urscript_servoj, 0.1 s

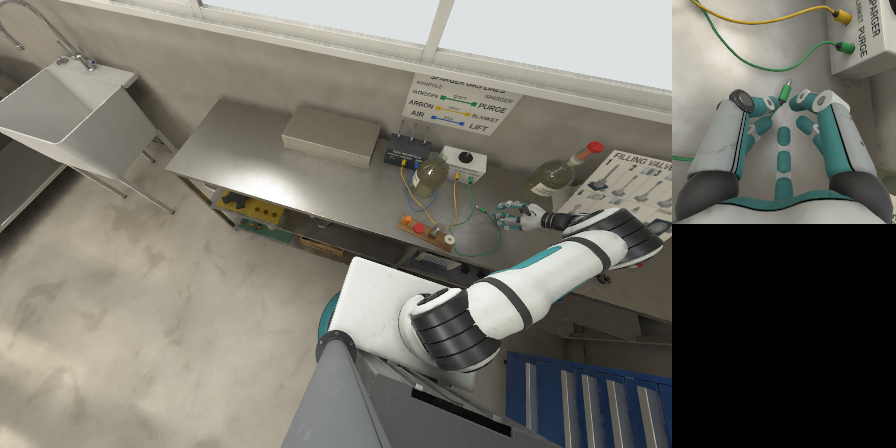R joints 44 77 58 -132 -68 156, 629 -309 60, 35 62 -70, 72 -66 -22, 32, tips 0 -24 147, 23 -8 146, 15 20 147, -14 20 147, -23 -7 146. Torso joints 806. Base. Camera -1 203 909, 38 14 -92, 33 -94 0
servoj([0.7681, 1.3365, 1.0205, -2.3045, -1.1848, 2.7175])
rq_move(203)
set_thumb([0.000, -0.024, 0.147])
set_index([0.023, -0.008, 0.146])
set_middle([0.015, 0.020, 0.147])
set_ring([-0.014, 0.020, 0.147])
set_little([-0.023, -0.007, 0.146])
set_torso([0.806])
set_base([0.000, 0.000, 0.0000])

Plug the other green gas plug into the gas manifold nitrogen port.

servoj([0.7576, 1.3477, 1.0104, -2.3038, -1.1840, 2.7186])
set_index([0.023, -0.007, 0.147])
set_ring([-0.014, 0.019, 0.146])
